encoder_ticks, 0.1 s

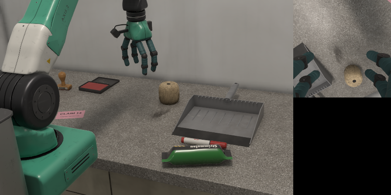R joints 0 39 86 1 54 -59, 607 5 194, 2 2 -100, 52 86 3, 89, tips 18 -55 148, 18 49 147, -18 49 147, -18 -49 147. Torso joints 929. Camera -531 -587 637, 82 41 -40, 42 -90 -7
2047,2491,3028,2061,2657,1371,89,18,-55,148,18,49,147,-18,49,147,-18,-49,147,929

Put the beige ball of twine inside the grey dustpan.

2061,2576,2892,2061,2690,1523,91,18,-55,147,18,55,146,-18,55,146,-18,-55,146,929
